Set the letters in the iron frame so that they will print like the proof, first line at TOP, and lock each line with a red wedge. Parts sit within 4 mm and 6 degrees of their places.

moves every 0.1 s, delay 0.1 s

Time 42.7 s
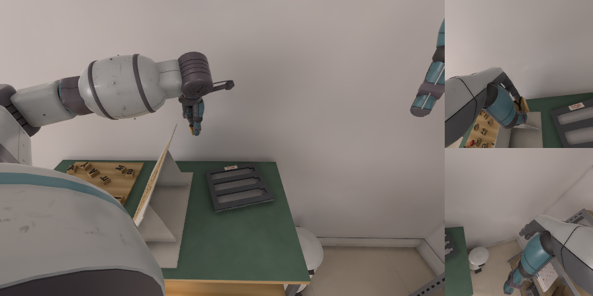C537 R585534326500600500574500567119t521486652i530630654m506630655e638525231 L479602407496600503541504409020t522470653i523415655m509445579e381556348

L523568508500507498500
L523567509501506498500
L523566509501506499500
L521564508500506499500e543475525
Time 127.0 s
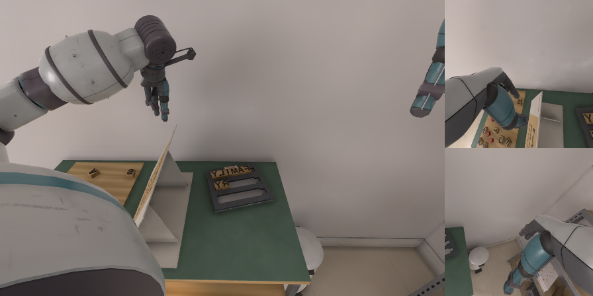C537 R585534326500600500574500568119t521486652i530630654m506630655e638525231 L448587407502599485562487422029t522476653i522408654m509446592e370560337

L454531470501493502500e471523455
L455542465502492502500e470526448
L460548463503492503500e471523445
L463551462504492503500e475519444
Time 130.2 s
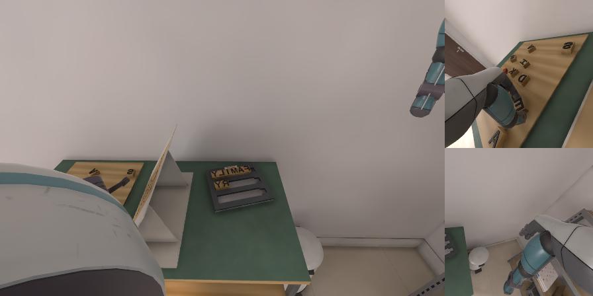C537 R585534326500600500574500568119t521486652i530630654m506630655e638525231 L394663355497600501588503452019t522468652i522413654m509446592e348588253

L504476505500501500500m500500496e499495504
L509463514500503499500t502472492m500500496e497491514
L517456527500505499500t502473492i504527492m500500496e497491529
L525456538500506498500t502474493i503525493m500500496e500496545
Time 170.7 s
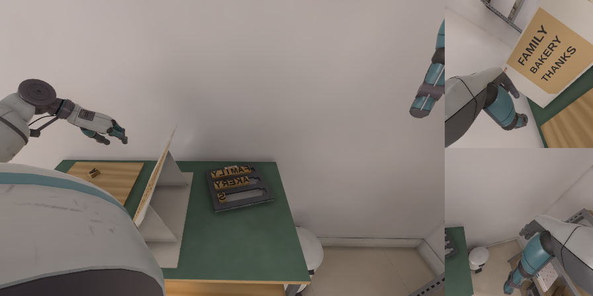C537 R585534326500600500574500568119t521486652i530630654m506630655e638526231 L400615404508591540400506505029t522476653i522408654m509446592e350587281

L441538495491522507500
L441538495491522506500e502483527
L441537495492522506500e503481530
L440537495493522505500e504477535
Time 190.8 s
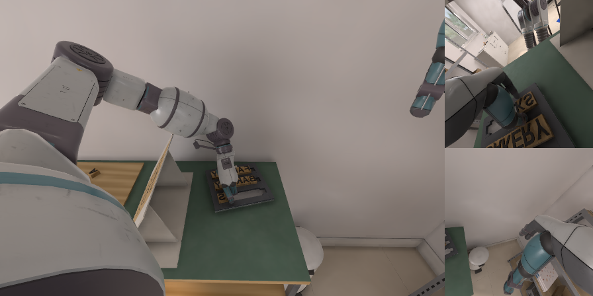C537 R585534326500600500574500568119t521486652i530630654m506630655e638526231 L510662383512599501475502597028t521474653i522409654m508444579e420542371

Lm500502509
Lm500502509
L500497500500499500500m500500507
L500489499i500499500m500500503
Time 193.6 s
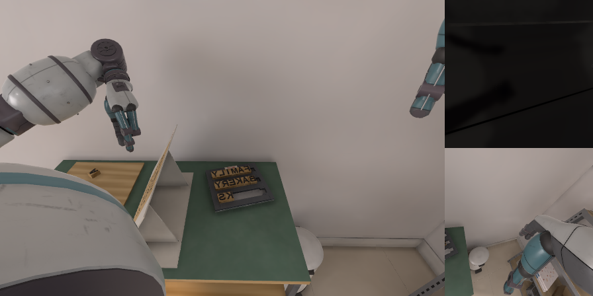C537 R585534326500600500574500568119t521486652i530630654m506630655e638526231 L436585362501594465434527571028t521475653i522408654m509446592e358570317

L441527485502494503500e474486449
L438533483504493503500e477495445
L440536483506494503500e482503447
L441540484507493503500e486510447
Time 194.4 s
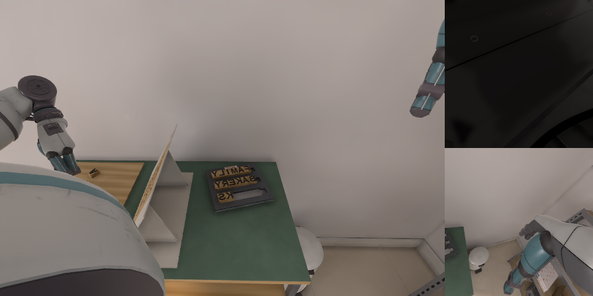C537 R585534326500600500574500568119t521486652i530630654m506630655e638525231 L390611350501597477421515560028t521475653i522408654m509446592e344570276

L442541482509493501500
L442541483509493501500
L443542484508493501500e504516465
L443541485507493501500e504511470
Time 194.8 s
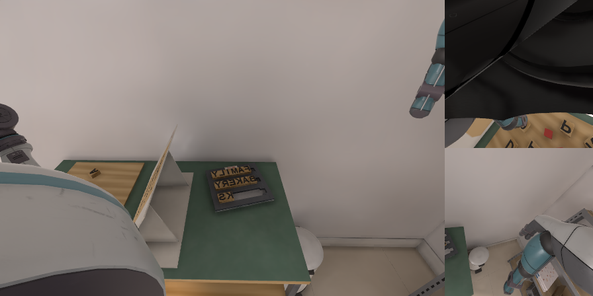C537 R585535326500600500574500568119t521486652i530630654m506630655e638526232 L367628344502599489416507553028t521475653i522408654m509446592e345578258

L443541485506493501500
L444540485505493501500
L450538487503494501500
L459533490501495501500
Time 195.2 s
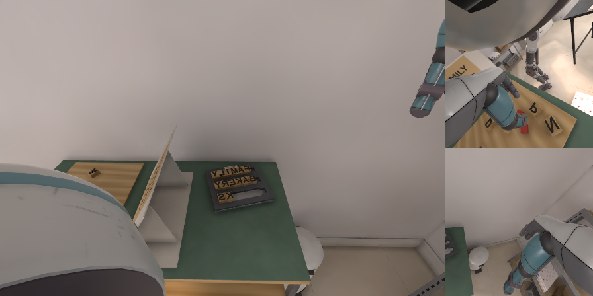C537 R585534326500600500574500568119t521486652i530630654m506630655e638526231 L344644337503600498411503545028t521475653i522408654m509446592e346582249

L472527494500496501500
L485520497
L495512500
hold
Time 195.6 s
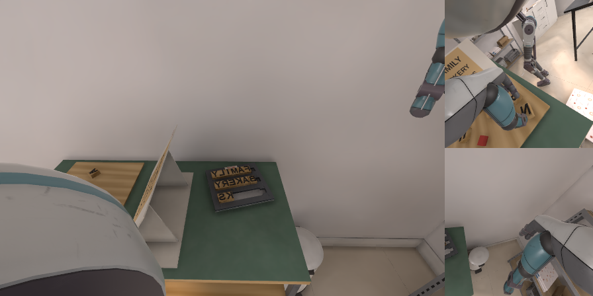C537 R585534326500600500574500568119t521486652i530630654m506630655e638526231 L331656333503600498408503539028t521475653i522408654m509446592e347586249

hold
L500500500
hold
L500502500
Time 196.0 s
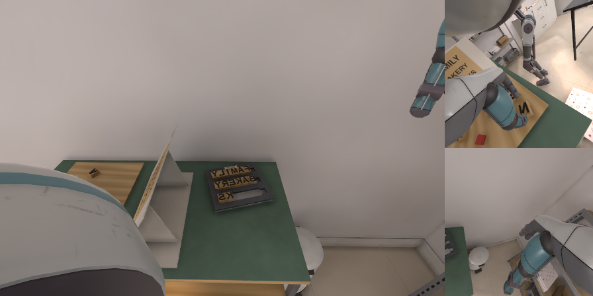C537 R585534326500600500574500568119t521486652i530630654m506630655e638526231 L331657333502600498408503540028t521475653i522408654m509446592e347586249

L500509501
L500517500t500499500i500501500
L500519500t500496500i500504500
L500514500
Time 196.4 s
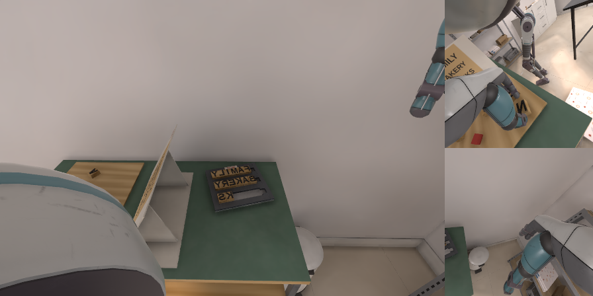C537 R585534326500600500574500568119t521486652i530630654m506630655e638526231 L330661333502600498408503540027t521475653i522408654m509446592e348588250

L500507501t500496500i500504500
L500502500t500497500i501504500
Lt500497500i501504500
Lt500497499i500504499
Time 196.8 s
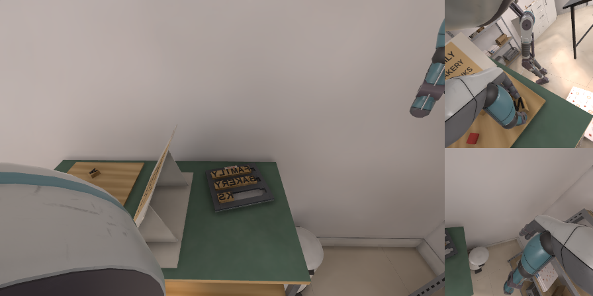C537 R585534326500600500574500568119t521486652i530630654m506630655e638526231 L331664334502600498408503540021t522471653i523412655m509446592e348589251

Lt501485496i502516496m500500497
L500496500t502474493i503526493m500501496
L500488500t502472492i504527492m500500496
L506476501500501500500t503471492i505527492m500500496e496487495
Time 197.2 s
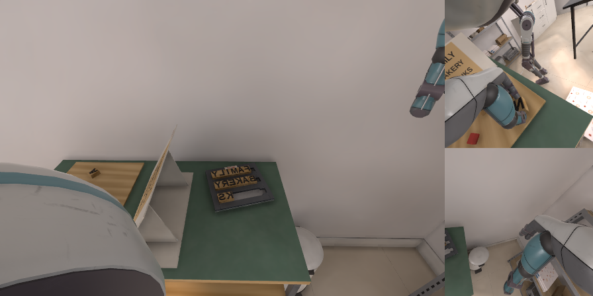C537 R585534326500600500574500568119t521486652i530630654m506630655e638526231 L331663333502600498408502540018t521469652i523415654m509446589e348589250

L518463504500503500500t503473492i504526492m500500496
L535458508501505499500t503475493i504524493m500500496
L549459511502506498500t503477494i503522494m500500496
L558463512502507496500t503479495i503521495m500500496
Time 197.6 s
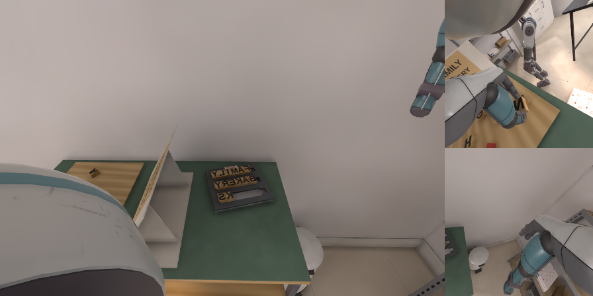C537 R585534326500600500574500568119t521486652i530630654m506630655e638525232 L340649336502600499410502544018t521469653i523415654m509446584e347584248

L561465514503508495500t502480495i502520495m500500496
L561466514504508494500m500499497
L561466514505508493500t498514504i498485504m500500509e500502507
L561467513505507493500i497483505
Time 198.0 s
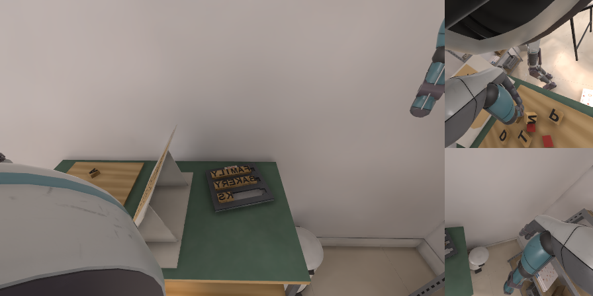C537 R585534326500600500574500568119t521486652i530630654m506630655e638525231 L364634341507600504416504553000t523451649i525433650m509445580e347584248

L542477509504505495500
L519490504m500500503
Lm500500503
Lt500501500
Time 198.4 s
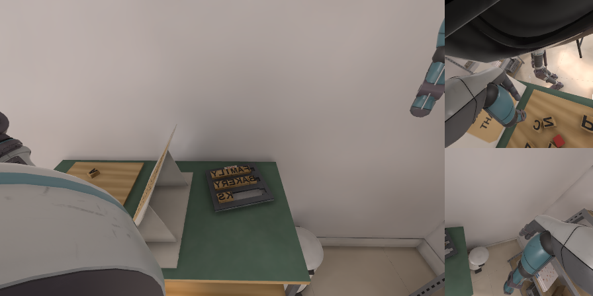C537 R585534326500600500574500567119t521486652i530630654m506630655e637525231 L378626344512599508419505558015t521467653i523416655m509446590e346584251

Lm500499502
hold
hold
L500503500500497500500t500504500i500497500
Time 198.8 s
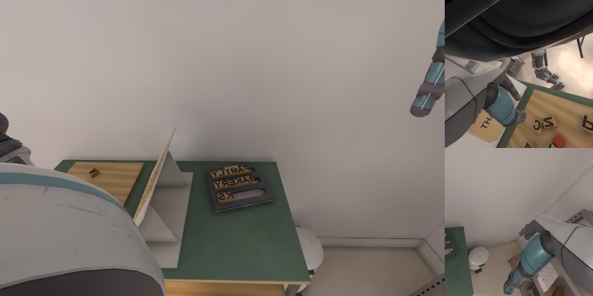C537 R585534326500600500574500568119t521486652i530630654m506630655e638525231 L378627344513599508419506558016t521467653i523416655m509446592e347585251

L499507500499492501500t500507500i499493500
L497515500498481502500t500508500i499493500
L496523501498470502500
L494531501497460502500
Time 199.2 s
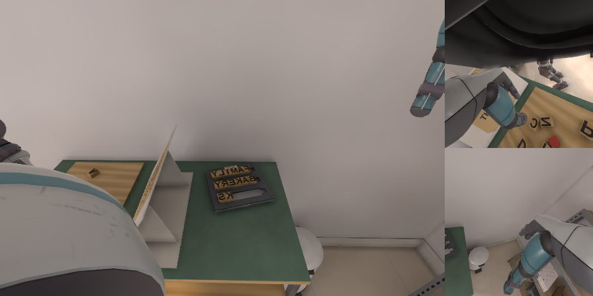C537 R585534326500600500574500568119t521486652i530630654m506630655e638525231 L377631344510599508410505543026t521474653i522409655m509445593e348586248

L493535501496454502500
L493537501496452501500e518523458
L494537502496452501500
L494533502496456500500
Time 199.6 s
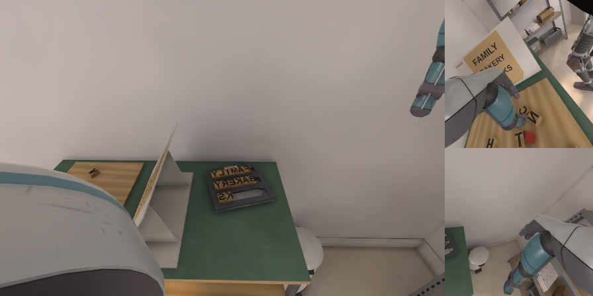C537 R585534326500600500574500568119t521486652i530630654m506630655e638526231 L374645345503600505402503483028t521476653i522408655m509445593e353595234

L495528502497463499500
L496520501499473499500
L497514500500483500500
L499509500500491500500
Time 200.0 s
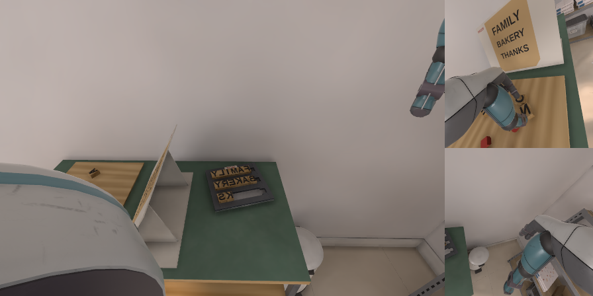C537 R585534326500600500574500568119t521486652i530630654m506630655e638525231 L373655346502600501420502440028t521476653i522408655m509445593e360602223

hold
hold
hold
hold
L499509499
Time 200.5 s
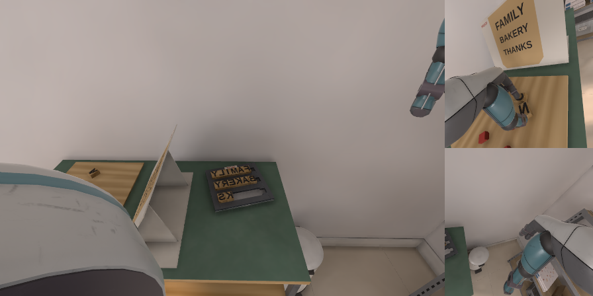C537 R585534326500600500574500568119t521486652i530630654m506630655e638525231 L372657346502600502423502436028t521476653i522408655m509445593e362604221

L499518499500501501500t500497500i500503500
L499520499t500494500i501507500
L499517500i501505500
Lt500496500i501505500
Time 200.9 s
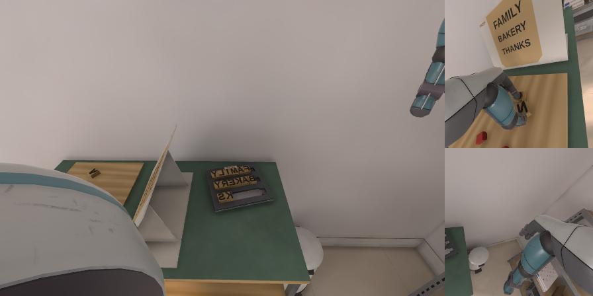C537 R585534326500600500574500568119t521486652i530630654m506630655e637526232 L372659346502600503422504437023t521472653i522411655m509445593e362605221

L498517499t500501500i500502500
Lt500494499i501508499m500500499
Lt502483496i503518496m500500496
Lt503473492i505529492
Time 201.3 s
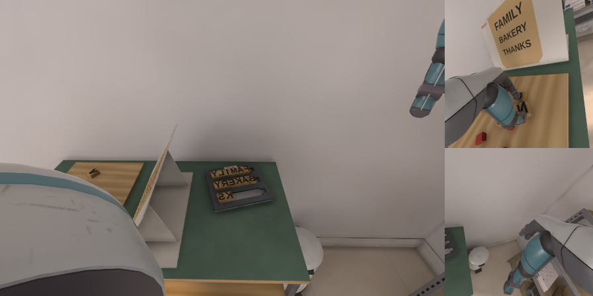C537 R585534326500600500574500568119t521486652i530630654m506630655e637526232 L372660347504600504423506437018t522467653i522412654m509445592e363607221

Lt502475492i505531491
Lt503484495i504523494
Lt502502501i500500501m500500502
Lt501516503i498486504m500500503
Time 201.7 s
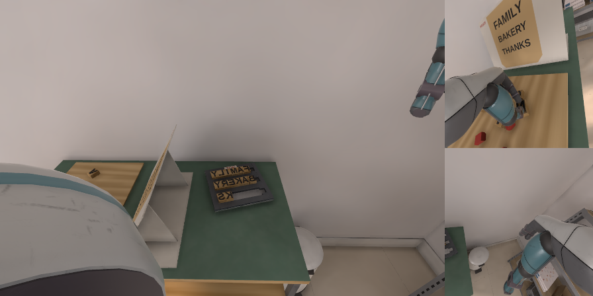C537 R585534326500600500574500568119t521486652i530630654m506630655e637526232 L372660346503600504423504437000t520456650i525426651m509446589e362606221

Lt501520503i497482504
Lt501523503i497480503m500500502
Lt501527504i499493500
Lt502523503
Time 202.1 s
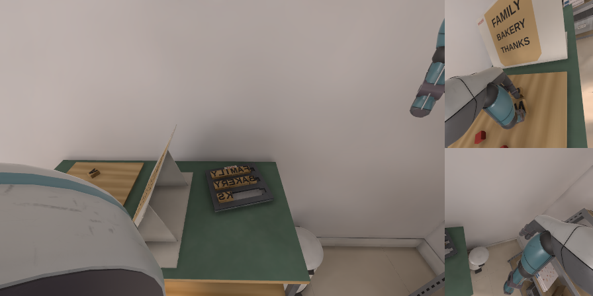C537 R585534326500600500574500568119t521486652i530630654m506630655e637526232 L372661346500600501422501437025t520472652i522407655m509446592e362605221

Lt501505501
Lt500495500i500501500
Lt499492500
L500495500
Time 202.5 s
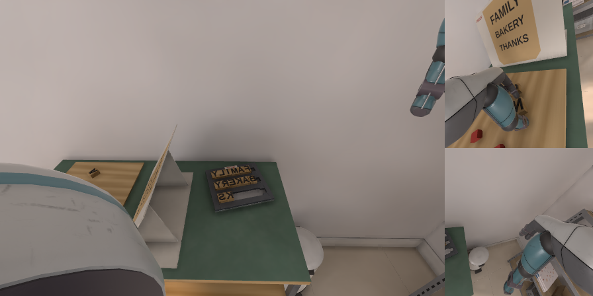C537 R585534326500600500574500568119t521486652i530630654m506630655e638525231 L372664345501600501422502437033t522480654i522408655m509446592e363606221

L499492500t500497500
L499486500
L500482500
L500484500
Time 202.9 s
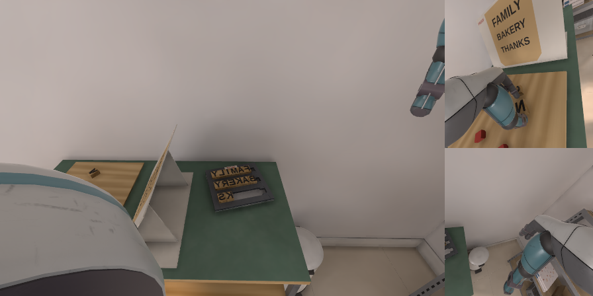C537 R585534326500600500574500568119t521486652i530630654m506630655e638525231 L372660345501600502422502437029t522476654i522408655m509446592e362605220

hold
hold
L500501500
hold
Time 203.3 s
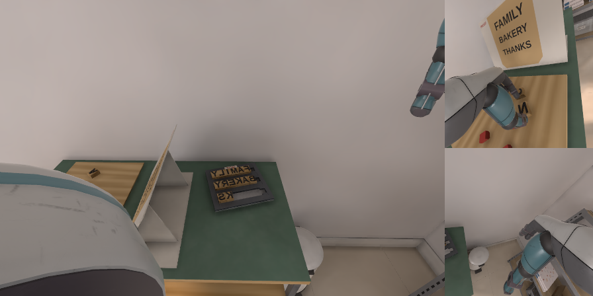C537 R585534326500600500574500568119t521486652i530630654m506630655e638525231 L372657345501600502422502437029t522476654i522408655m509446592e361603221

L500500500
L500499500500501500500
L500498500500502500500
L500498501500503500500
L499500502500504500500
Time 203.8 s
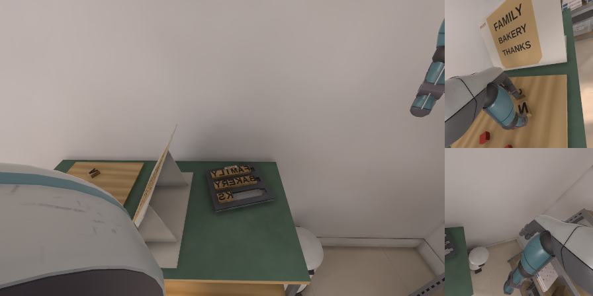C537 R585534326500600500574500568119t521486652i530630654m506630655e638525231 L372656345501600502421502438029t522476654i522408655m509446592e361603221

L499502502
L500502501500502500500
hold
L500500500
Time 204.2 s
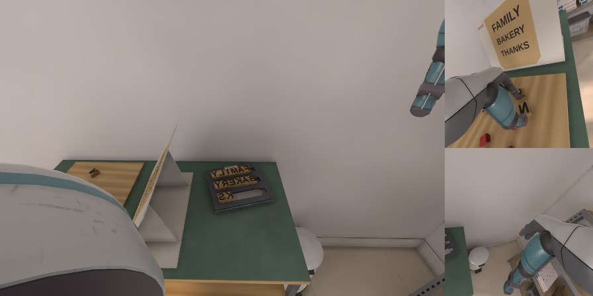C537 R585534326500600500574500568119t521486652i530630654m506630655e638525231 L372657346501600502419502441029t522476654i522408655m509446592e361603222

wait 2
L500509500
L500516499499501500500t500498500i500501500
L500518499t500495499i501505500
L500513500t500495499
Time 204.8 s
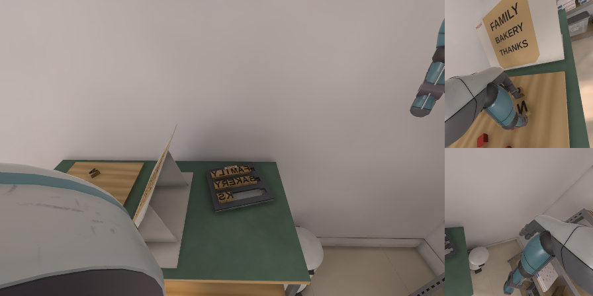C537 R585534326500600500574500568119t521486652i530630654m506630655e638525231 L372660346501600501419502442028t522476654i522408655m509446592e361604223

L500507500t499495500i500504500
Lt500497500i500504500
L500500500t500501500i499500500
Lt501490498i501511498m500500499
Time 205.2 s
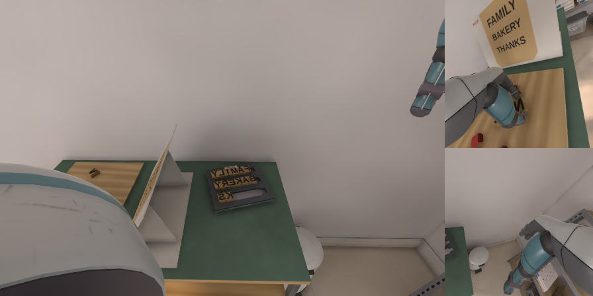C537 R585534326500600500574500568119t521486652i530630654m506630655e638525231 L372663346501600501418501442022t521471653i522413655m509446592e361605223

Lt502478494i503522494m500501496
L500496500t502473492i504526492
L500488500500499500500t502476493i504524493m500500496
L505475503500498500500t502476494m500500496
L515461508500496499500t502477494m500500496
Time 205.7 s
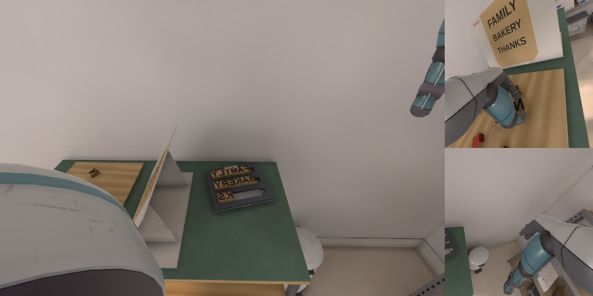C537 R585534326500600500574500568119t521486652i530630654m506630655e638525231 L372661346501600501419501442018t521469652i523415654m509446588e361604223

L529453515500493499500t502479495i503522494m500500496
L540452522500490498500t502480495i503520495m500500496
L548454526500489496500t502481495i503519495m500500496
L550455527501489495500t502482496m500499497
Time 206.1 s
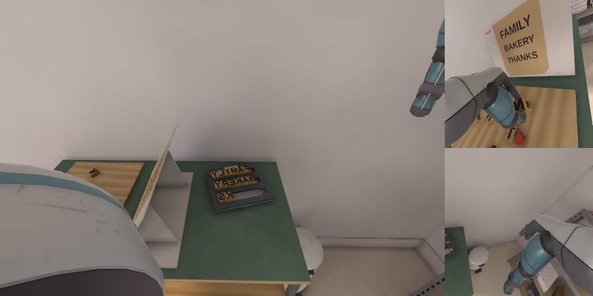C537 R585534326500600500574500568119t521486652i530630654m506630655e638525232 L382644351502600501424502435018t521469653i523415654m509446583e358600226

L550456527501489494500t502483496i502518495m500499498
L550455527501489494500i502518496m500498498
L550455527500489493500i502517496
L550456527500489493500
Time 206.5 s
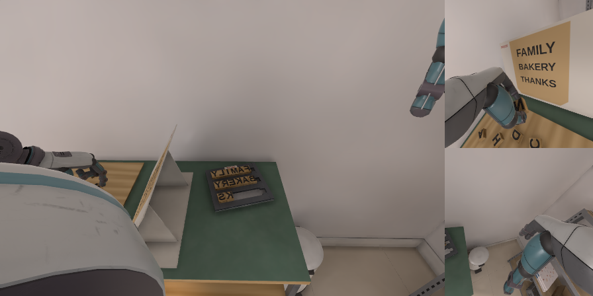C537 R585534326500600500574500568119t521486652i530630654m506630655e638525231 L402626362509600502436507424019t521469653i523415654m509445579e354598236

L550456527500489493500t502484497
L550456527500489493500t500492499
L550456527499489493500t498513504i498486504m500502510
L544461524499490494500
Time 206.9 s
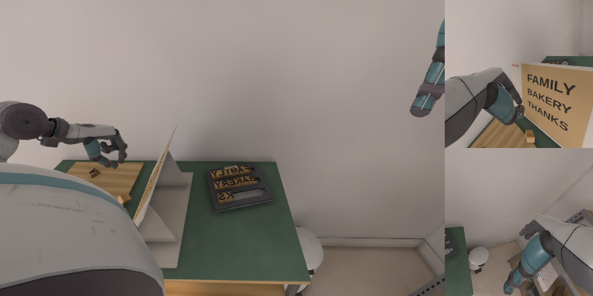C537 R585534326500600500574500568119t521486652i530630654m506630655e638525231 L423608373517598503449512415000t523453650i525431651m509444578e350595254

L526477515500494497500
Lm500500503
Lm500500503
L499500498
